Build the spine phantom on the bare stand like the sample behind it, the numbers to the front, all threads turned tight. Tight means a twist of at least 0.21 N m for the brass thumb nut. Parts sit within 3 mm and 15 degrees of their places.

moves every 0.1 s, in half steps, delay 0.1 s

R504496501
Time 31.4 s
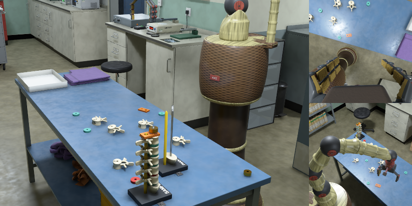C521 R482575761499600500424500565132e573452765

B502503496
B507510486
B514519472
R504496493 B521529458
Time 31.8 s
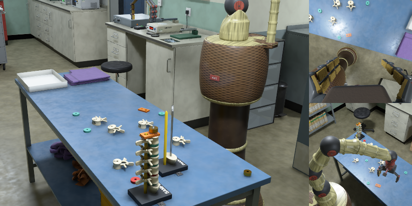C521 R482575762500600500425500566132e573452764

B528537445
B535545435
B540550426
B542553421
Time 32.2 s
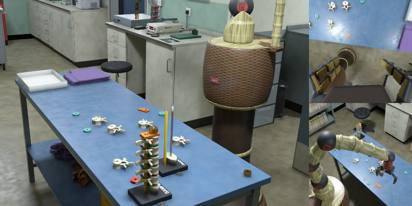C521 R487575763499600500436500577132e576452752

B544554418
B544554419
B542552422
B538548428
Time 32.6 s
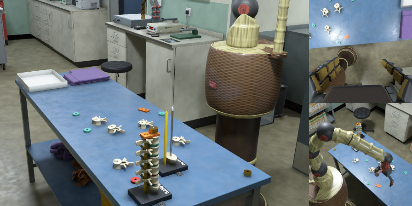C521 R492575765500600500455500589132e576452735

B533543437
B527535448
B520527461
B512517475
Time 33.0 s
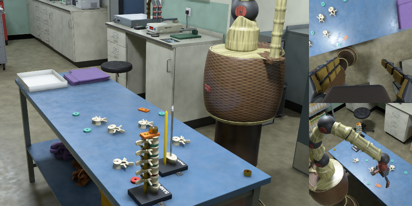C521 R496575765499600500471500596132e575452721

hold
hold
hold
hold
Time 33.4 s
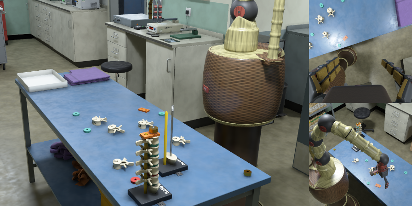C521 R497575766499600500474500597132e574452717

hold
hold
hold
hold
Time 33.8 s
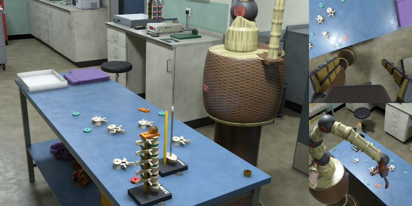C521 R497575765500600500474500596132e574452717

hold
hold
R501502498
R501508496e494514501
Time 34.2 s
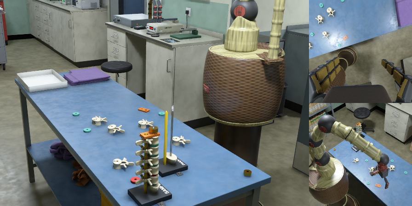C521 R497575766499600500474500596132e574452717

R503518497e496524501
R504526499e498534500
R504534499e496540501
R504542499e494546501
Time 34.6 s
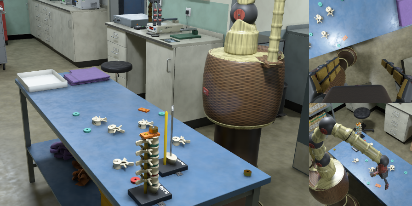C521 R497580766500600500474500596132e574456717

R503550497e493548504
R503550497e493548504
R501544498e494546501
R502542500e494546501
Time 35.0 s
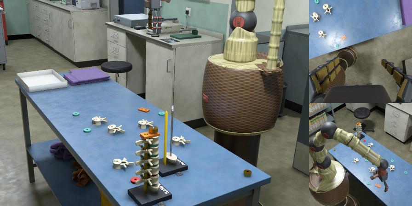C521 R497590765500600500474500596132e573465718

R504538499e496544501
R504540499e496544501
R503536497e498544500
R503540497e494546501
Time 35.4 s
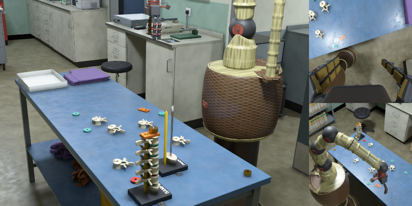C521 R497599766499600500474500596132e573473718

R503540497e496544501
R502540500e495544503
R502538500e496544501
R504538499e496544501
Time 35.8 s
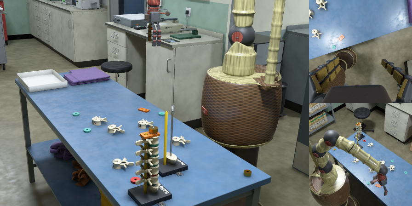C521 R497608766500600500474500596132e573482718

R503538497e496544501
R503538497e496544501
R502538500e496544501
R502538500e496544501
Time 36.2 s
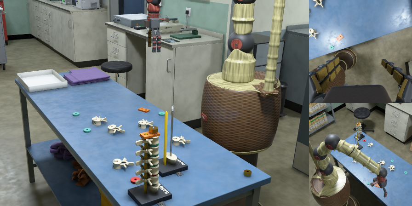C521 R497616765500600500474500596132e573491718

R502538500e496544501
R503542497e496544501
R503540497e496544501
R504538499e496544501
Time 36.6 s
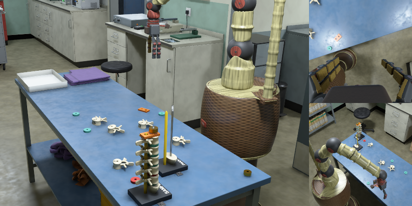C521 R497625765500600500474500596132e573499718

R502538500e496544501
R502538500e496544501
R501538498e496544501
R503536497e496542501
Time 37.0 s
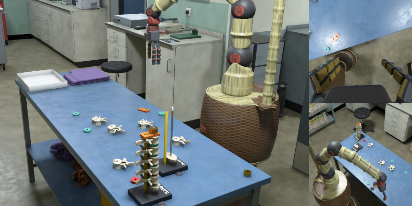C521 R497633766500600500474500596132e573508718

R504536499e496540501
R504536499e496540501
R502536500e494542501
R501536498e496542501
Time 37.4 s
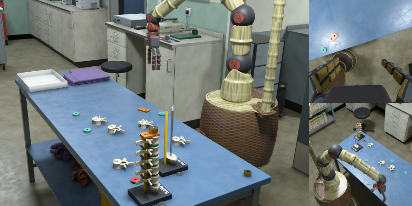C521 R497641765500600500474500596132e573516718

R501536498e496542501
R504538499e496542501
R502534500e498540500
R502526500e500538500
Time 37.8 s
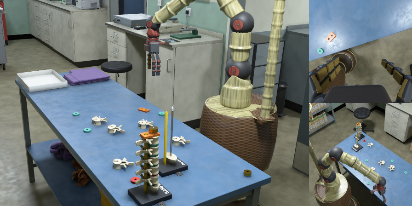C521 R497649765500600500474500596132e573524718

R502516500e500530498
Re500518500
R502500500
R501498498
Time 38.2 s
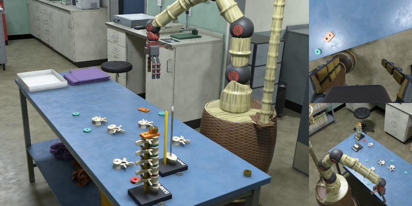C521 R497652766499600500474500596132e574530717

hold
hold
hold
R512500472500498502460
R519502442499496504460
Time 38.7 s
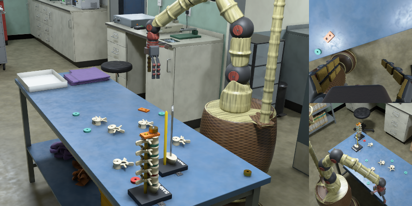C521 R497652765500600500474500596132e574530717

R530504402495490514460
R536504378493484522500
R542506362490480527500
R543508356486478528460
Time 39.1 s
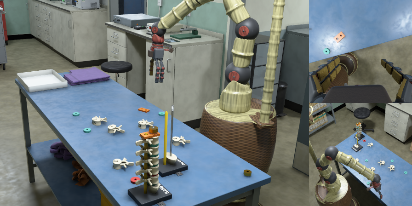C521 R501654749492600498468499595127e584526709

R540508354484478529460
R539514357484480527460
R535536374486484520460
R527560401489488513463
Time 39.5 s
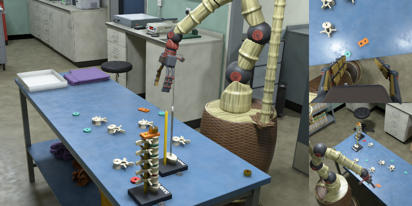C521 R510656720474596488455499589093e604525698

R512568441494492508500
R504558474
R501532496
hold
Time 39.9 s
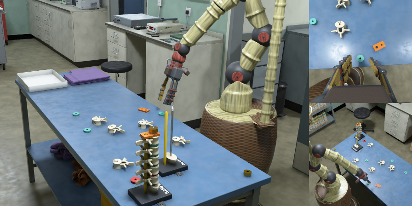C521 R513668706469594483450499587056e604528698

R500496502498500500500
hold
hold
hold
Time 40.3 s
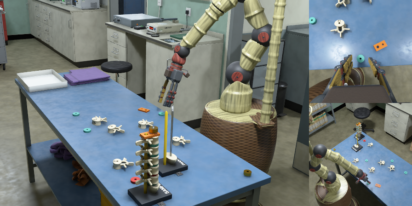C521 R513670706469593482450500587056e603529698

hold
R502496501
hold
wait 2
R498514499
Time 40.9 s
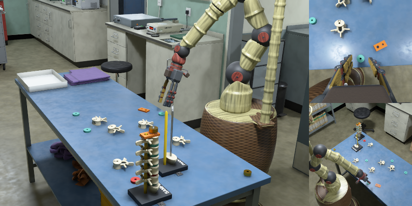C521 R513670706469593482450500587056e603529698

R495530497
R495544495
R493544496
R495540495
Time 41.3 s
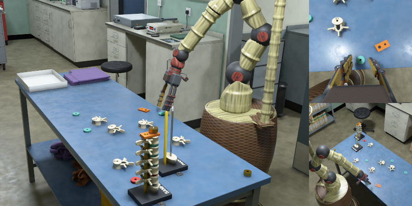C521 R512676706469593482450500587056e598531699

R495532497
R498518499
hold
hold
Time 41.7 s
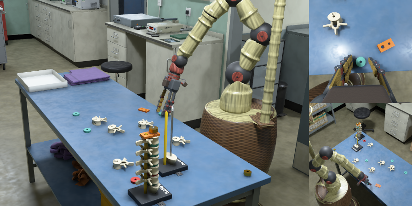C521 R511682705469593482450500587056e593534701

hold
R502498500500500500467
hold
hold
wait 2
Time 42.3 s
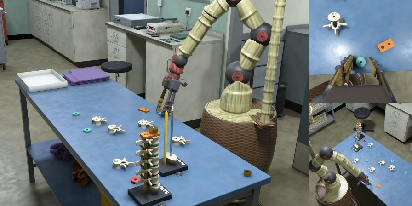C521 R511682705469594482450500587051e593534701

hold
hold
hold
hold
